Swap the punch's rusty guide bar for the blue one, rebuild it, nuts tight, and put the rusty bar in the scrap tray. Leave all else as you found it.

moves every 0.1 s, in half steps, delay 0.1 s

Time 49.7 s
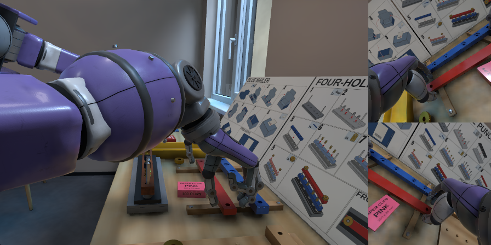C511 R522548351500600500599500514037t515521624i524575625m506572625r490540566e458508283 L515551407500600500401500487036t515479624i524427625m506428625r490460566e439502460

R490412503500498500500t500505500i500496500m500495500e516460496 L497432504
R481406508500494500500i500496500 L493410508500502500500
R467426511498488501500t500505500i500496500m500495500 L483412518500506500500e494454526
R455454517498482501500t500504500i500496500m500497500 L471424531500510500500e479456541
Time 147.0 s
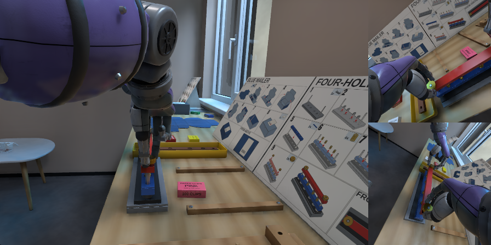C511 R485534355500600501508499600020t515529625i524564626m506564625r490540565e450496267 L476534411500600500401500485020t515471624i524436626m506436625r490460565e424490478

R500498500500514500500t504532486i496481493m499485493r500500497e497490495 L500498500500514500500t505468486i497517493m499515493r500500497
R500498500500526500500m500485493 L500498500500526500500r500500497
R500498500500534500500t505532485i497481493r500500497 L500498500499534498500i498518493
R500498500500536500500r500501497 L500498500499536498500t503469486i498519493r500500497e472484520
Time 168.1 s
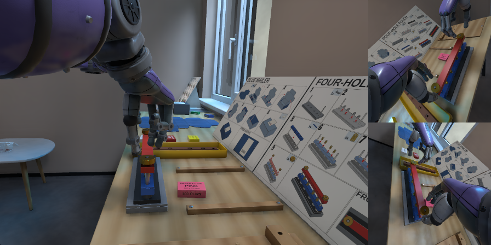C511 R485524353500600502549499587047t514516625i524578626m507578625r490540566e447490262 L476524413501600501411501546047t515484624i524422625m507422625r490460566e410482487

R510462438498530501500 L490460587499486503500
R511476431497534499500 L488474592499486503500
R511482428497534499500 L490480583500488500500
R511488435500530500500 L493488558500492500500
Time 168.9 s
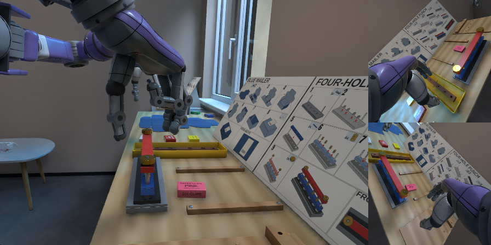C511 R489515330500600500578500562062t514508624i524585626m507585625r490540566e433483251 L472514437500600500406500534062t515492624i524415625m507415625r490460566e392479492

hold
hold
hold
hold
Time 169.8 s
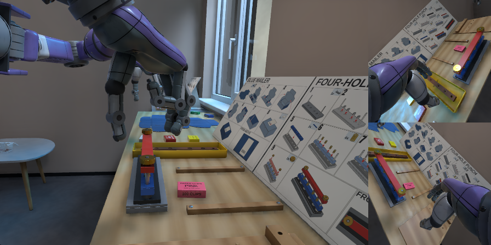C511 R489514329500600500580500560062t514508624i524585626m507585625r490540566e433483251 L472514438500600500406500534062t515492624i524415625m507415625r490460566e392479492

done
